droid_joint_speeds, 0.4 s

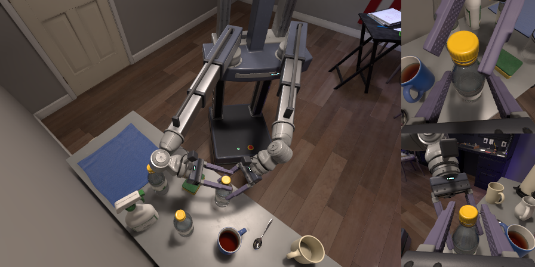R joints 27 170 170 71 -103 86, 765 -288 213, 22 92 -32, 97 -24 0, 46. L joints -24 151 172 42 -61 118, 764 -294 137, 21 -73 -65, -96 -27 0, 61. Torso joints 602. Camera 1027 -389 868, -58 3 -81, 8 100 -2

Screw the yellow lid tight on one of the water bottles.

[0.00, 0.001, 0.001, 0.00, 0.00, 0.00, 0.65, 0.00, 0.000, 0.000, 0.00, 0.00, 0.00, 0.35, 0.000]
